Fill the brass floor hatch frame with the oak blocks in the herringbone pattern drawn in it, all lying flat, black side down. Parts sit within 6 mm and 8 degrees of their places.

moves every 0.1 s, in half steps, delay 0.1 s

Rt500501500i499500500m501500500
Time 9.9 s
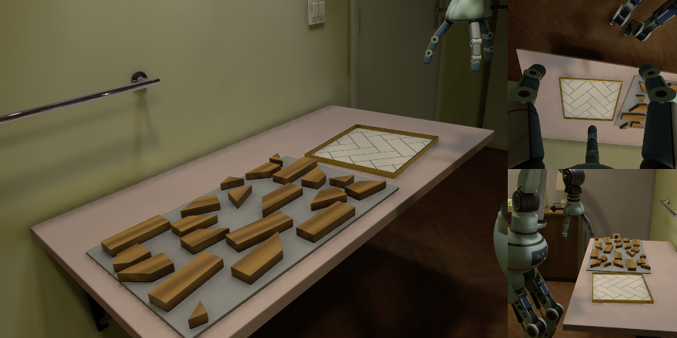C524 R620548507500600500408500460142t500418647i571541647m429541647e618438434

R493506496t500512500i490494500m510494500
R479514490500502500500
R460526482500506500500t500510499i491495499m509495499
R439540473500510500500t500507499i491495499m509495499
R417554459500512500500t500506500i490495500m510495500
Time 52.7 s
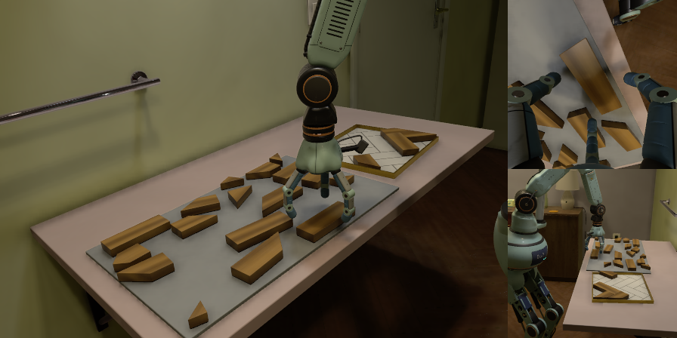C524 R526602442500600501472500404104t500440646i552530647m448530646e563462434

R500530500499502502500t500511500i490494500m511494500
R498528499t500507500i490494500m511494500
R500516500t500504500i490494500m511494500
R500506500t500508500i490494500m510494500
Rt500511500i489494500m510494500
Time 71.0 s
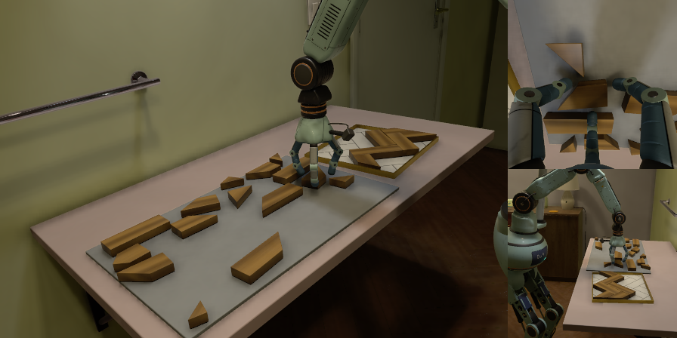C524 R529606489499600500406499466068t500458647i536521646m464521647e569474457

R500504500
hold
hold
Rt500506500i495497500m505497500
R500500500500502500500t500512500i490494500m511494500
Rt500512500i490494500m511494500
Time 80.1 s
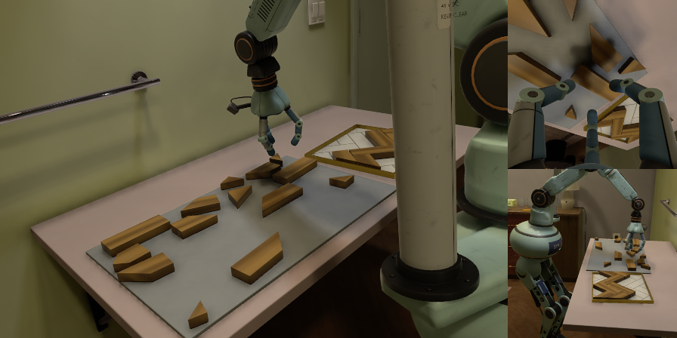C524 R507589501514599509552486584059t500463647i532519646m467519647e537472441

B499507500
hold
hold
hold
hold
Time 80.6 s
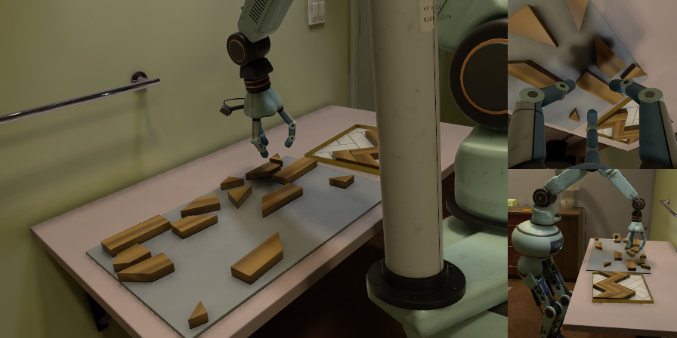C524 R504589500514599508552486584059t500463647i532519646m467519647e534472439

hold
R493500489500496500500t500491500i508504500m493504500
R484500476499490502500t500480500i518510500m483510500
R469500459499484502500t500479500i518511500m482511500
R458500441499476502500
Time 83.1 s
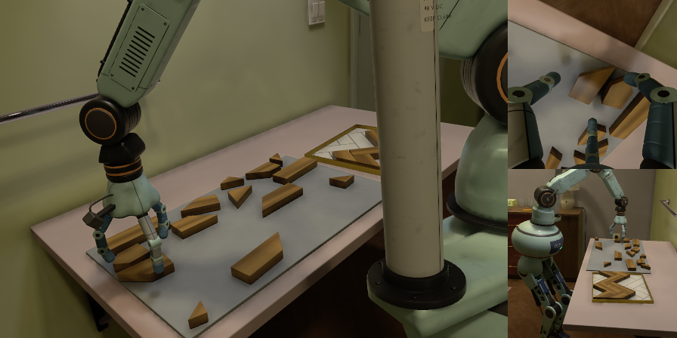C524 R441601411499600500439499579104t500440647i552530646m448530647e501476402

R500500500
hold
hold
hold
R500520500t500513500i489494500m510494500
R500536503
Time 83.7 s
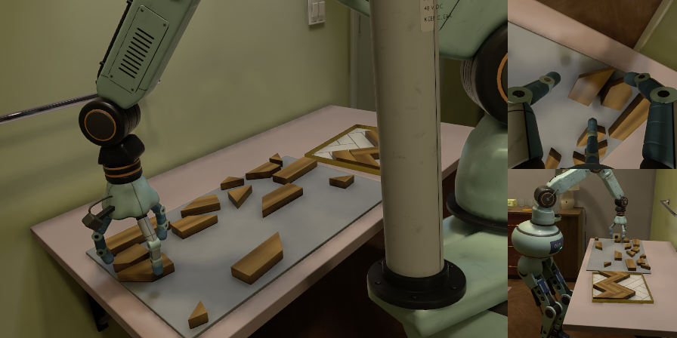C524 R441601411499600500439499579104t500440647i552530646m448530647e501476402

R500534503i489494500m510494500
R500518500t500504500i490494500m510494500
Rt500503500i490494500m510494500
R500502500t500511500i490494500m510494500
Rt500512500i491495500m509494500
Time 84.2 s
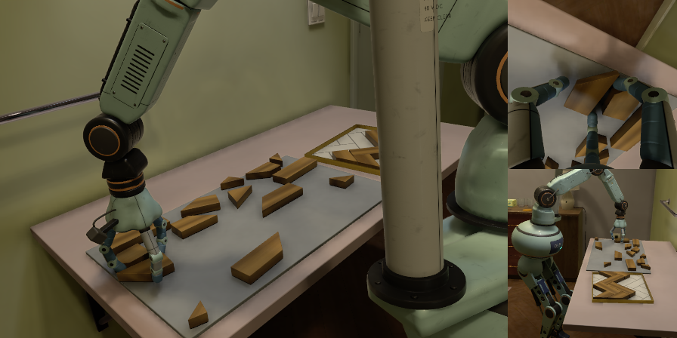C524 R441607411499600500439499579071t500453647i536521647m463521647e499480402

Rt500512500i496497500m505497500
Rt500499500i501500500m505497500
Rt500504498i495496498m505496498
R500498500t500508498i490493497m509493497
R500490500t500509498
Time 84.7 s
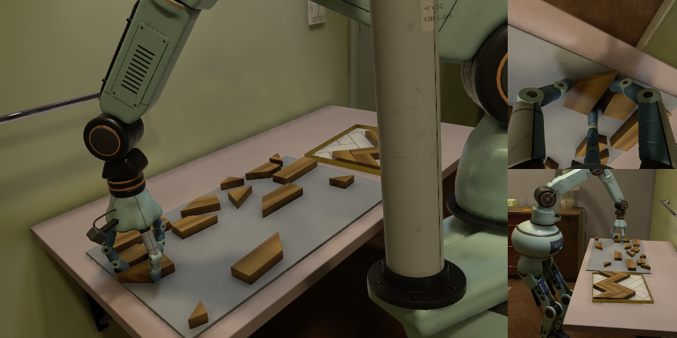C524 R441607411499600500439499579059t500460647i531519647m469519647e499480402

R501480498t500509498i494496498
R506470502
R512462507500498500500
R524464521500496500500i495495498
R540474531498494499500
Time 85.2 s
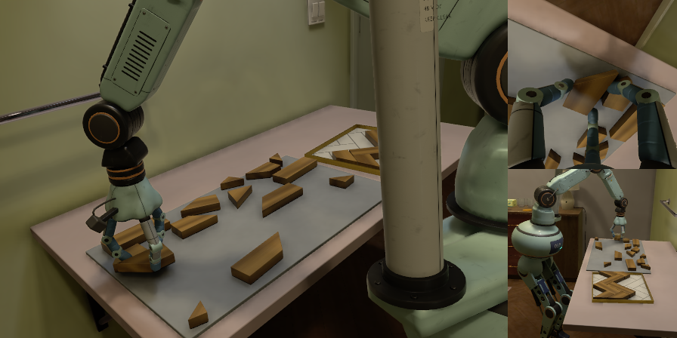C524 R442601412499600500439499579055t500460647i527517646m471518647e501475402

R558486543498490499500
R574494555500488500500
R587498565500486500500
R594500571501484498500i496494498
R597500574501484498500
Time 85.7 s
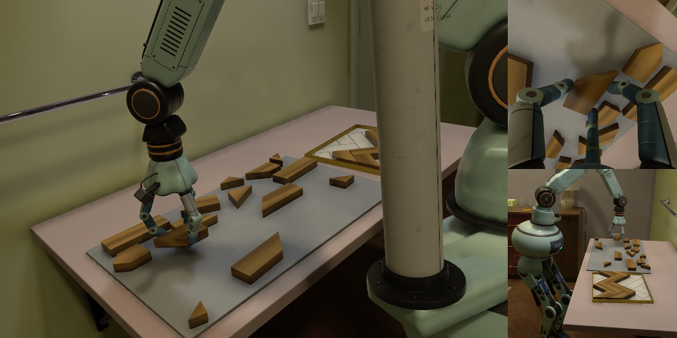C524 R459598425499600500431499573055t500460647i527517646m471518647e511467410

R599500572498484499500
R599500572498482499500
R600500574501482498500i495495499m506493498
R600500574501484498500
R597498574501484498500
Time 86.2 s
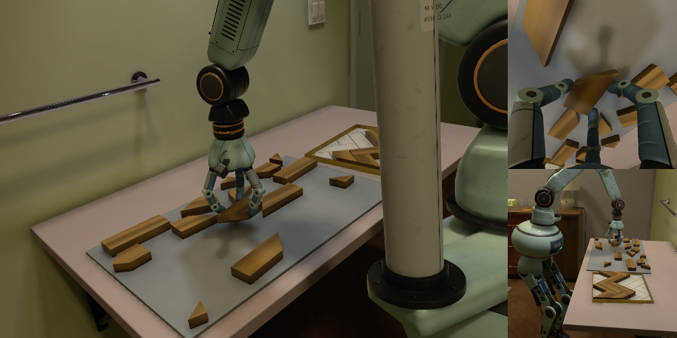C524 R486598445499600500420500561055t500460647i528517646m471518646e525462421

R597498574501484498500
R599500572501482498500
R597500574500482500500
R599500575500484500500
R597500574501484498500
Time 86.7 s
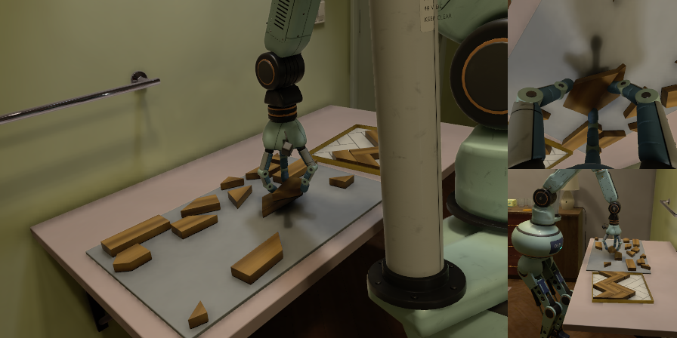C524 R512598465499600500412499547055t500460647i528517646m471518647e540460431

R597500574501482498500
R597500574501482498500
R597500574501484498500i496494498m505492497
R600500574501484498500
R600500574501482498500
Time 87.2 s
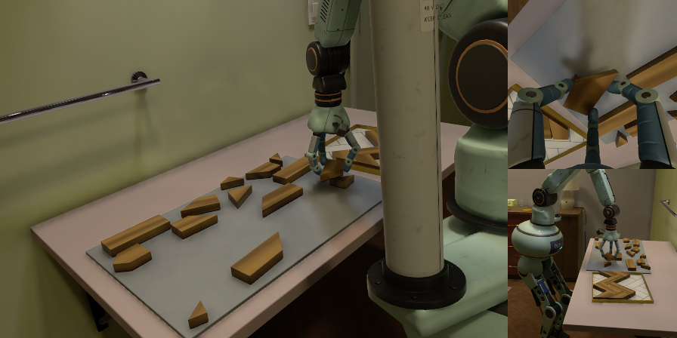C524 R539598485499600500406499533055t500460647i528517646m471518646e554463440

R599500572501484498500
R597500574501484498500
R597500574500484500500
R599500575500482500500
R599500572501482498500
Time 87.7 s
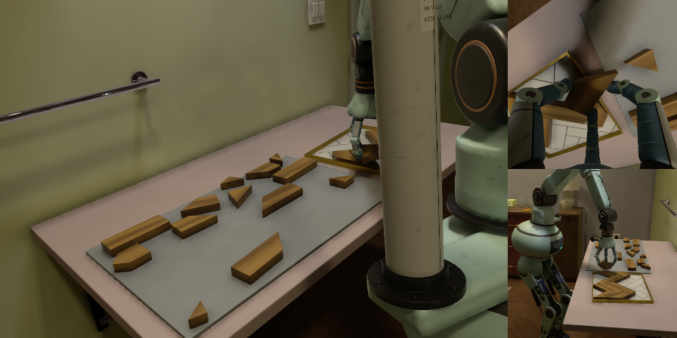C524 R566598505499600500402499518055t500460647i528516646m471517646e568469449

R599502572501484498500
R597504574501484498500
R597506574501484498500
R588508566501486498500i497495499m504493499
R576510556501488498500
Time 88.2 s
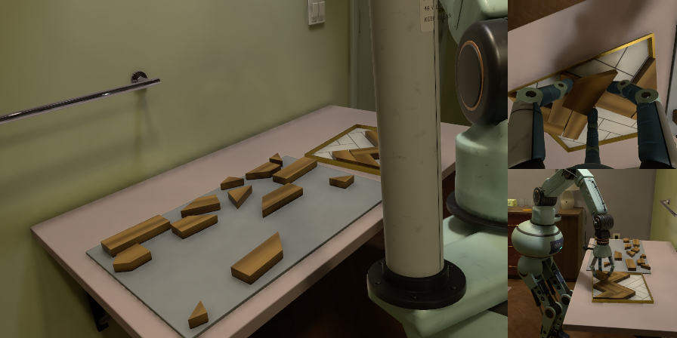C524 R592599525499600499400499502055t500460647i528516646m471517646e582483458

R559510545503490500500
R543508533503492500500
R526506522
R514504512500498500500
R506502505
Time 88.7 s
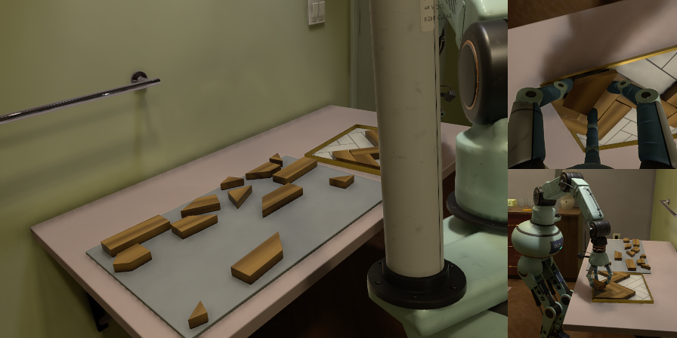C524 R607601536499600500400499494055t500460647i528517646m471517646e591497462

hold
R498500499501500498500
R498500499
Ri498494499m505493498
R500502500
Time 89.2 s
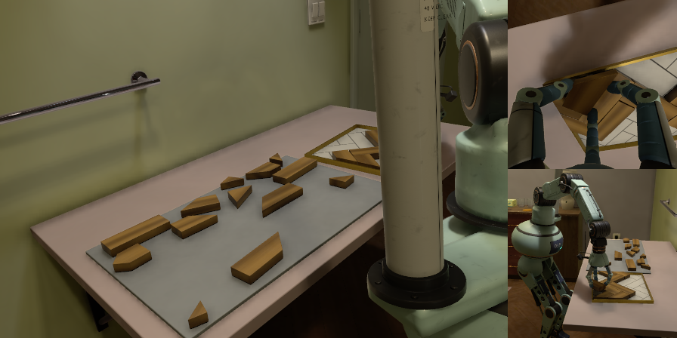C524 R608601537500600500400500493055t500460647i528517646m471517646e591497462

R499510502
R499518502
R497518503
R497510503
R496506505
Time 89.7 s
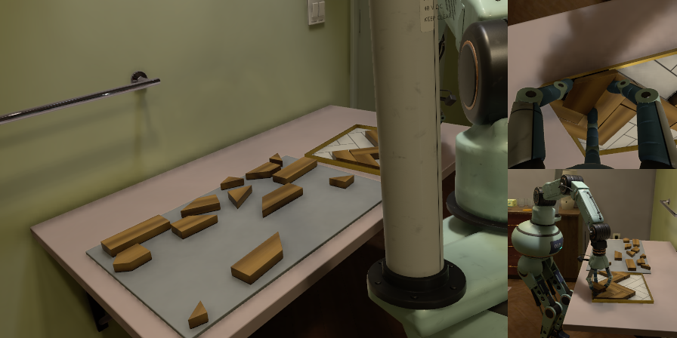C524 R607604537500600500400500493055t500460647i528516646m471517646e591500463

R495506506
R498504506499500504500
R502502501498500512500
R506502500500500516500
R506504500499500517500
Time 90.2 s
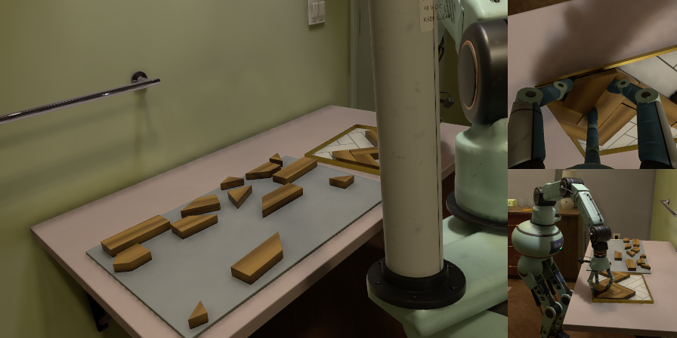C524 R607606538496600499400496493055t500460647i528516646m471517646e592503464

R504502501498500514500
hold
R500502500500500503500
hold
hold
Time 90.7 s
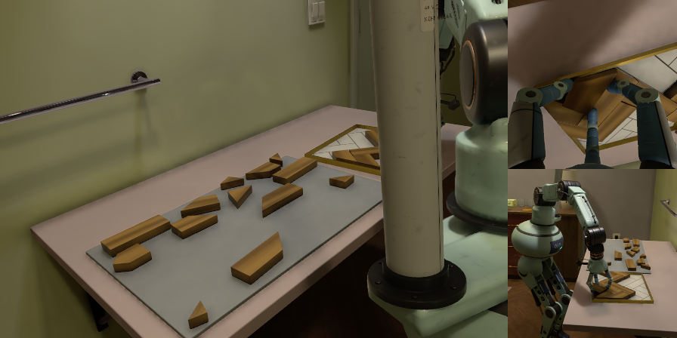C524 R607606539486599499401486493055t500460647i529516646m471517646e596506464

Rt500507499i498496499m503495499
Rt500502500i499499500m501498500
Rt500499500i501501500m499501500
R500498500t500497500i503502500m497502500
R500488500t500496500i505502500m495503500
R498474499t500484499i517510500m482509500
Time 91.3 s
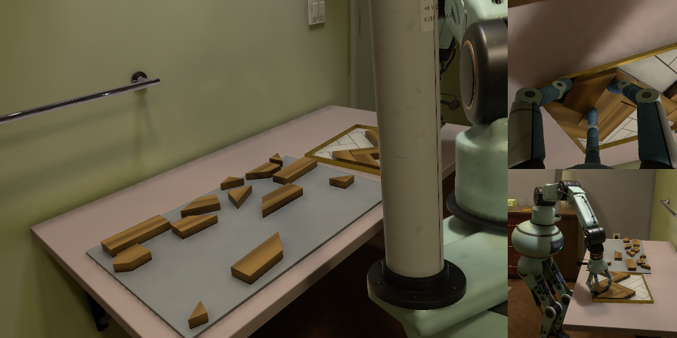C524 R607606538486599499401486493059t500457647i529517646m470518646e596506464

R489460491500502500500t500482499i521512500m479511500
R476450485500504500500t500488500
R458454472498506499500t500496500
R440466460500508497500
R420482446500512497500
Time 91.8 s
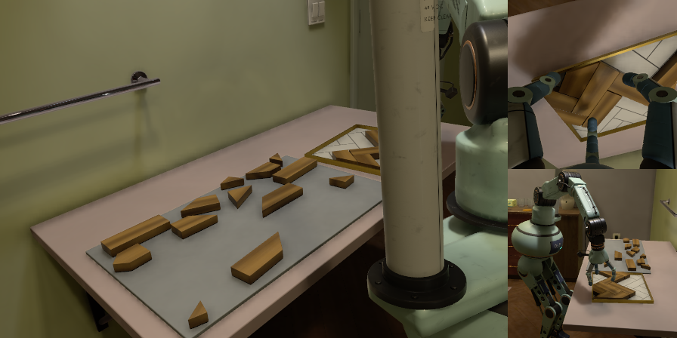C524 R604597536486599500401486495102t500439647i550529647m449529647e592494461

R406494434500514497500
R404498427498516499500
R406498426498516499500
R407500421497516497500
R408500420497514497500
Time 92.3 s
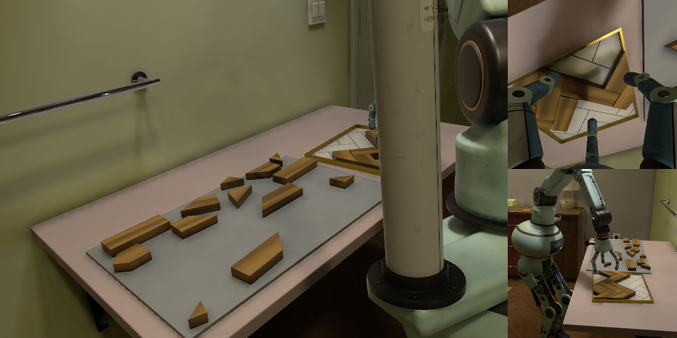C524 R578594518489599502401489509104t500440647i552530646m448530646e578473452

R408500420500514497500
R411500420500516497500
R412500415498516499500
R415500415498514499500
R416498414497514497500
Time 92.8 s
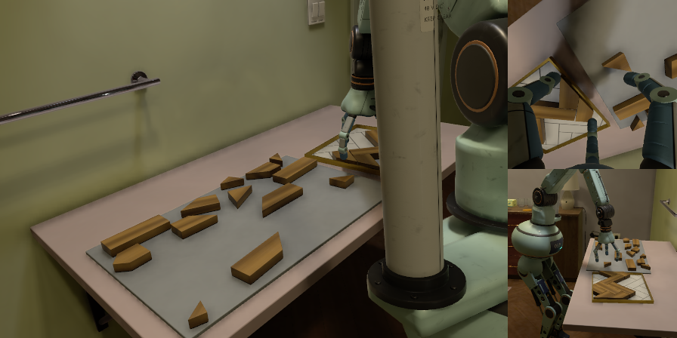C524 R554594495492600503403491524104t500440647i552530646m448530646e564462442

R417498412497516497500
R421500410498516499500
R421500407498516499500
R421500407497516497500
R424500407497516497500
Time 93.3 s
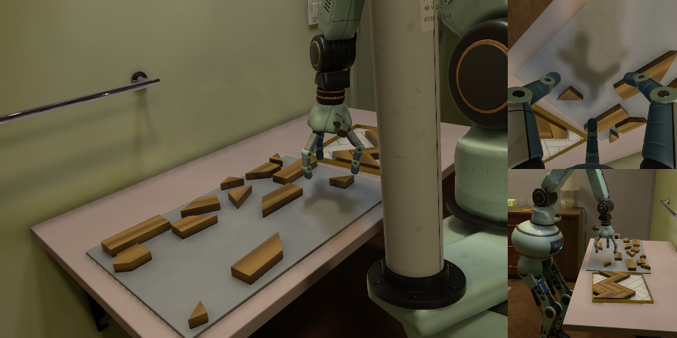C524 R532594471495600503408494538104t500440647i552530646m448530646e552455431

R427500407497516500500
R428500405497516500500
R428504403498516499500
R429508401497516497500
R432516398497516497500
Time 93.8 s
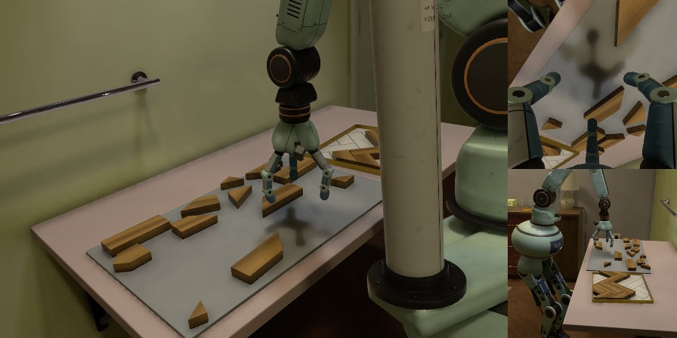C524 R512594445497600502414496551104t500440647i552530646m448530646e540452420

R435520401497516500500
R443522410497514500500
R449522421497512500500
R462522437498510499500
R473520454498508499500
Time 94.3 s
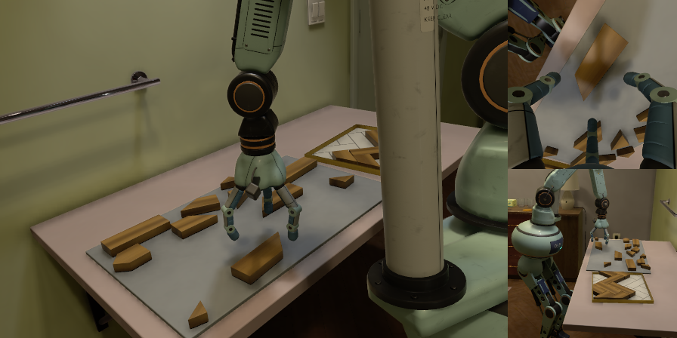C524 R495599419499600501421498562104t500440647i552530646m448530646e526455410

R483516470
R492510485499502502500
R497506495
hold
hold
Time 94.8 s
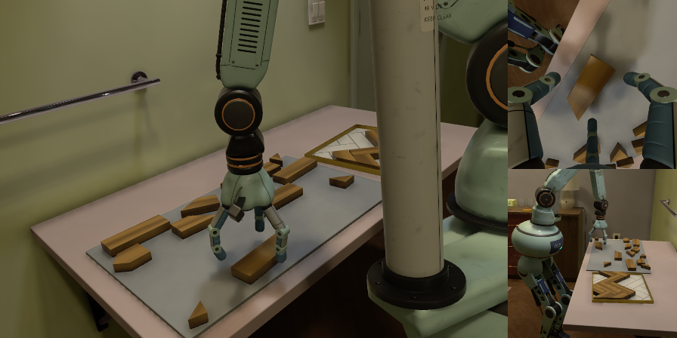C524 R491602412499600500424499565104t500440647i552530646m448530646e520458408

hold
R500516500t500514500i489494500m511494500
R500532500
R500528500i489494500m511494500
R499516502i490494500m510494500
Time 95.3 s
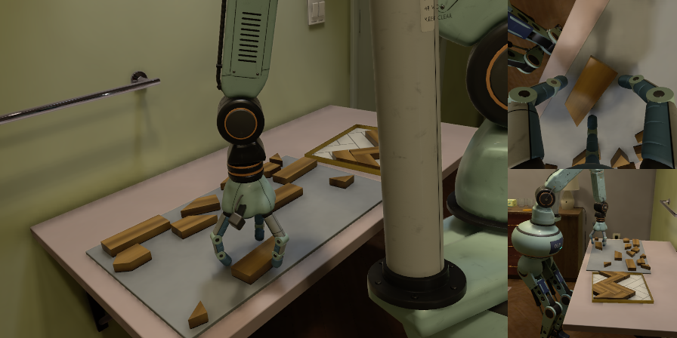C524 R491607412499600500424499565082t500452647i543525646m457525646e518460409

Rt500503500i490494500m510494500
Rt500511500i490494500m510494500
R500500500t500512500i491495500m509495500
Rt500511500i496497500m504497500
Rt500499500i501500500m505497500
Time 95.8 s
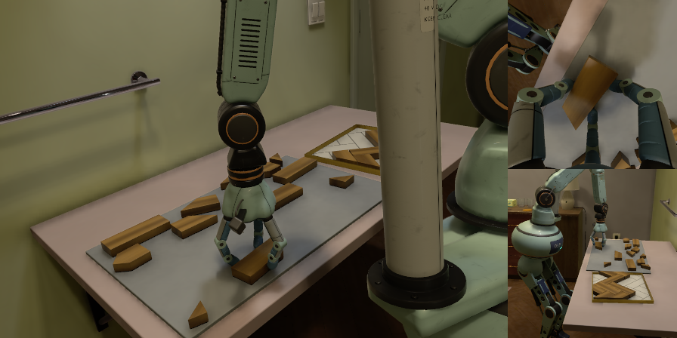C524 R491608412499600500424499565059t500460647i531518647m468519647e516462409

Rt500504498i495496498m505496498
R500500500t500508498i490493497m509494497
R500490500t500510498m508494497
R501480498t500510498
R505468504t500509498i494495498m507493498
R508462512500502500500
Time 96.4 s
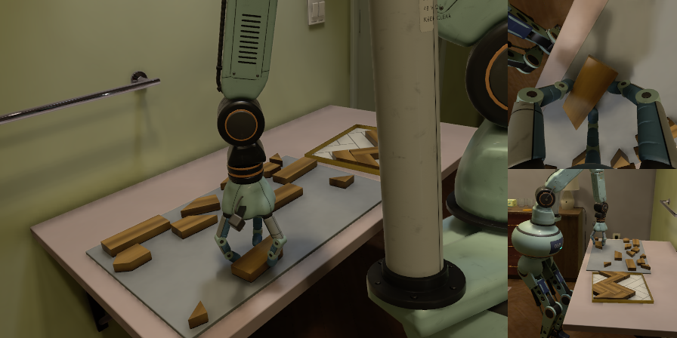C524 R491606412499600500424499565055t500461647i528517646m471518646e518460409

R517466527500506500500
R526474543500510500500
R538486563498512499500
R548494580498514499500i495494498m506492498
R556498592500518500500
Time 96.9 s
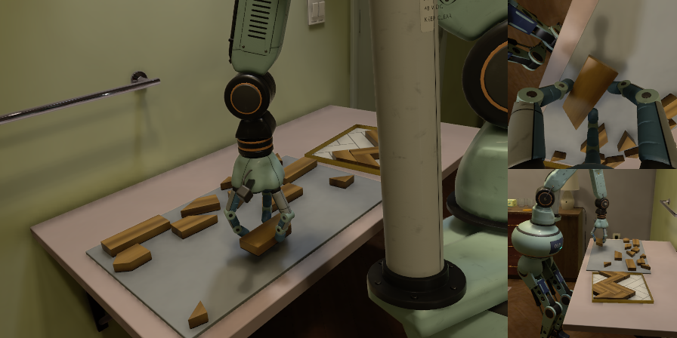C524 R496598419499600500427499569055t500461647i528518646m471518646e527455412

R565500599501520498500
R570500600501520498500
R573500600501520498500
R575500600501520498500
R575500597501520498500i496493499m506492498
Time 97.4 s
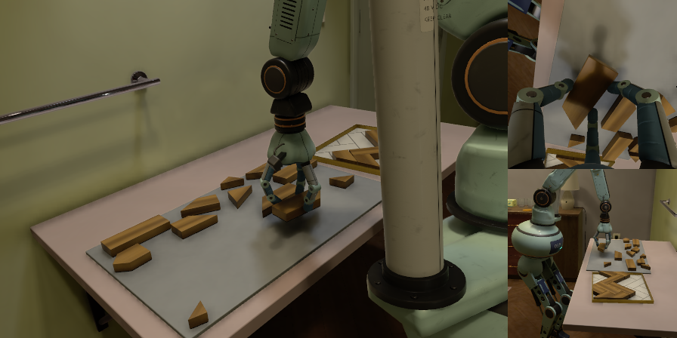C524 R514598448499600500442500581055t500460647i528517646m471518646e539455424

R575500597503520500500
R579500595501520498500
R582500592501520498500
R582500592501520498500
R583500591501520498500
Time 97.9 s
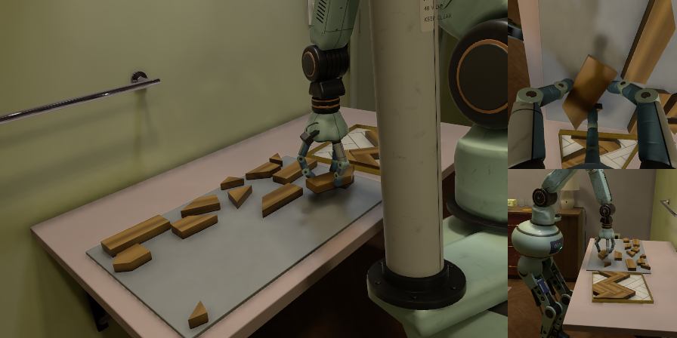C524 R535598474499600500458500591055t500460647i528517647m471517647e551459436

R587500589501520498500
R588500585501520498500i496494498m504492498
R589500583501520498500
R591504582501520498500
R592506580501520498500
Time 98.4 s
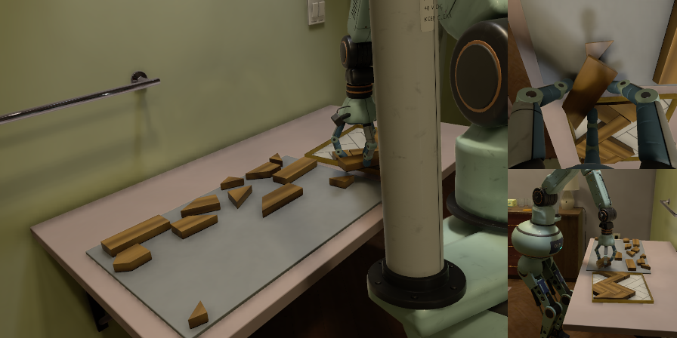C524 R559598498499600500475500597055t500460647i528517646m471517647e564466446

R584508571501518498500
R575508560501516498500
R556508545501512498500i498493499
R543508533500508500500
R526506522502504501500
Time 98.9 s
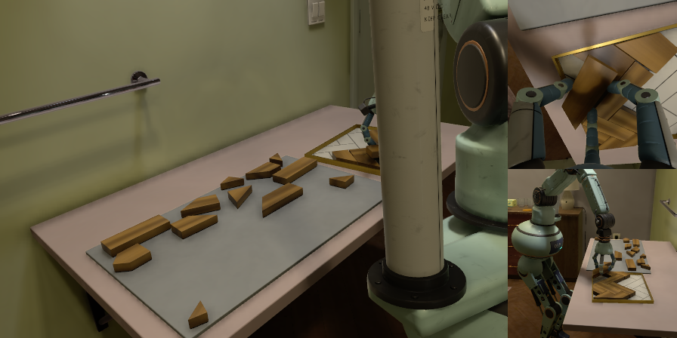C524 R579600514500600500490500599055t500460647i528516646m470517647e575476454

R514504512501502498500
R506500505501502498500
hold
hold
hold
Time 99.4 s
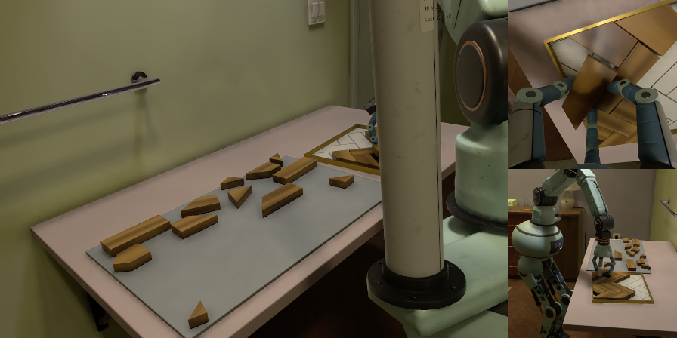C524 R584601519500600500493500600055t500460647i529516647m471517647e578479456

R499506504
R499512507500502500500
R500512506
R500510503
R499508502
R497508503
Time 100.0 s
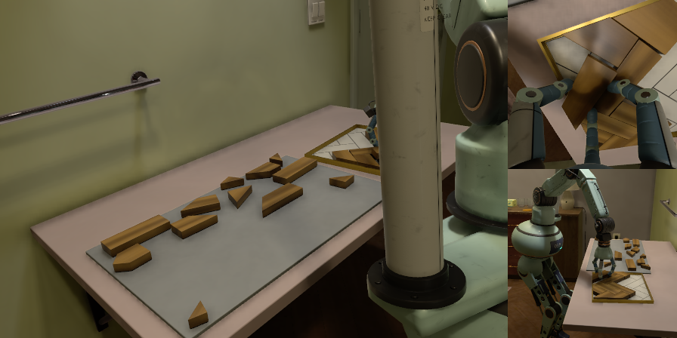C524 R584604520500600500494500600055t500460647i529516647m471517647e578481457

R499506504
R499506504
R497504500507500501500
R498504496517500501500
R499502492524500502500
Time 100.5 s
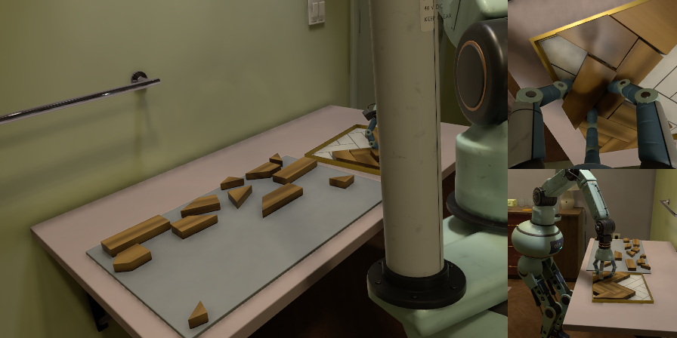C524 R583605521500600501494499600055t500460647i529516647m471517647e577482457

R499504492527500502500
R500504494523500501500
R501502496513500500500
hold
hold
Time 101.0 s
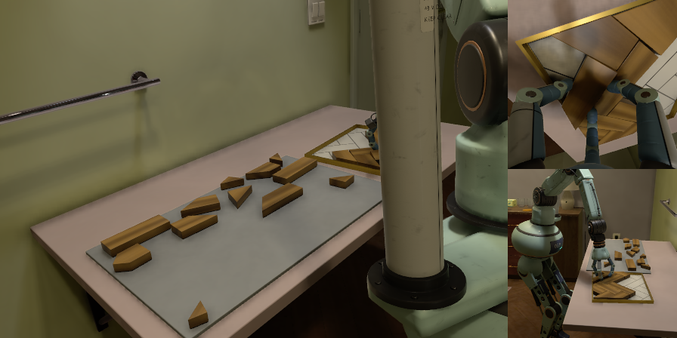C524 R583606519498598522494478597055t500459647i529516647m471517646e578476454

hold
Rt500505499i498497499m502496499
Rt500499500i500499500m501500500
Rt500498500i502501500m498501500
R500498500t500497500i504502500m496502500
R501488498t500491500i513508500m487507500
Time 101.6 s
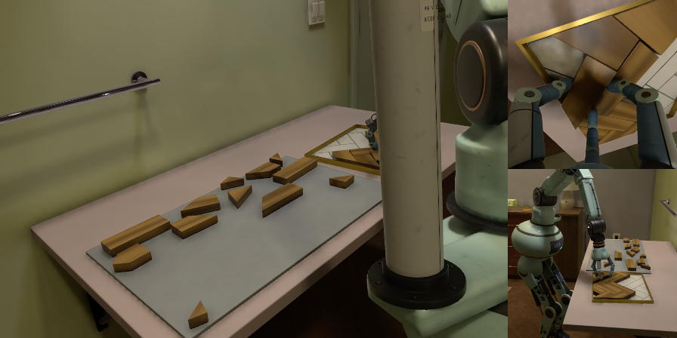C524 R583606519498598522494478597059t500457647i530517647m470518647e578476454

R500474497t500479500i522513500m478512500
R488458493t500485500
R475448487498498499500t500493499
R453452479498494499500
R433466467497490500500m499501500
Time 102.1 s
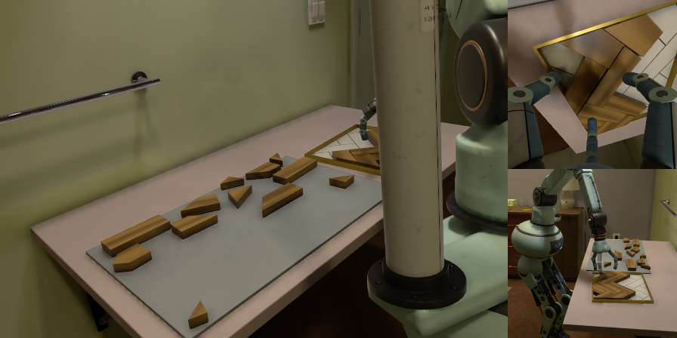C524 R579597517498598522493478597104t500439647i551529647m448530647e576470450

R413482458494488500500
R398494451494486500500
R390500447496486499500
R389500449496486499500
R389500449494486500500
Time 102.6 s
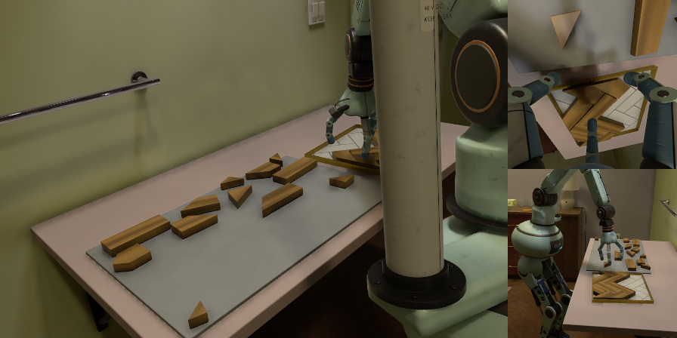C524 R554593505497598518481482597104t500440646i552530647m448530647e564462443

R389500446494486500500
R389500446494486500500
R389500446494486500500
R390500447496484499500
R390500447496484499500
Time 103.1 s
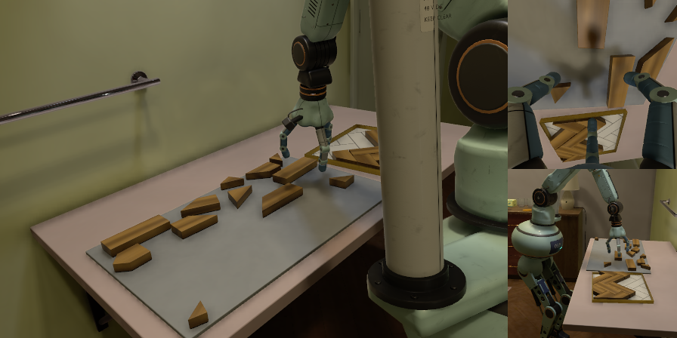C524 R524593490496599513469486594104t500440646i552530647m448530647e550461437

R389500446496486499500
R389500446494486500500
R389500446494486500500
R390502447496486499500
R389500449496486499500
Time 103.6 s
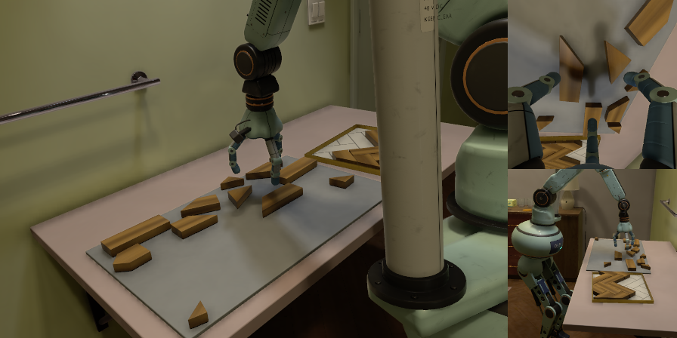C524 R494593475496600509456490589104t500440646i552530647m448530647e535463431

R390500447496486499500
R390500447496486499500
R390502447496486499500
R389506449496486499500
R390510447496486499500
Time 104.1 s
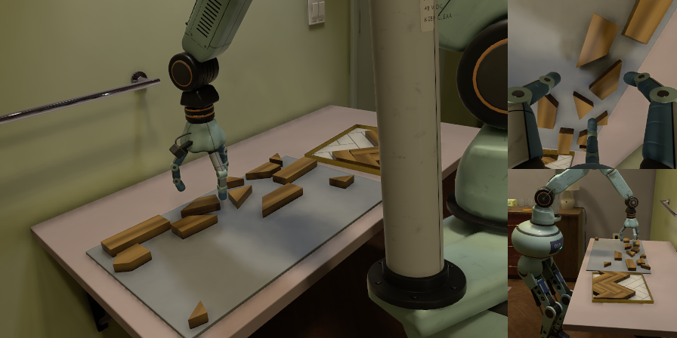C524 R464593460497600505445495583104t500440646i552530647m448530647e520469424

R389514446496486499500
R390518447496486499500
R401522453497486500500
R414524459498488499500
R433522467498492499500
